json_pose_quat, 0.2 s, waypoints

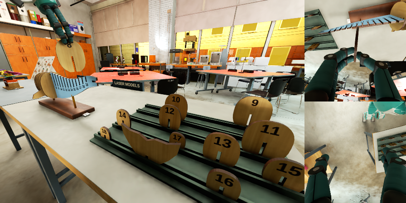R 291 -329 1333, 1 0 -100, 0 100 0, 126, tips 0 -75 146, 12 74 147, -12 74 147. L 328 633 1139, 30 -9 -95, 3 100 -8, 0, tips 0 9 145, 12 -8 147, -12 -8 146. Base. Head 41 20. Camera 178 61 1064, 71 62 -34, 66 -75 0
{"right": {"position": [0.291, -0.329, 1.333], "rotation": [0.003, 0.000, 1.000, 0.000], "gripper": 0.126, "thumb": [0.000, -0.075, 0.146], "index": [0.012, 0.074, 0.147], "middle": [-0.012, 0.074, 0.147]}, "left": {"position": [0.328, 0.633, 1.139], "rotation": [0.151, 0.009, 0.988, -0.043], "gripper": 0.000, "thumb": [0.000, 0.009, 0.145], "index": [0.012, -0.008, 0.147], "middle": [-0.012, -0.008, 0.146]}, "base": [0.000, 0.000, 0.000], "head": [0.719, 0.349]}

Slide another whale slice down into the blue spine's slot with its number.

{"left": {"position": [0.303, 0.698, 1.149], "rotation": [0.151, -0.051, 0.987, -0.032], "thumb": [0.000, -0.015, 0.131], "index": [0.012, 0.013, 0.136], "middle": [-0.012, 0.011, 0.137]}, "head": [0.718, 0.349]}
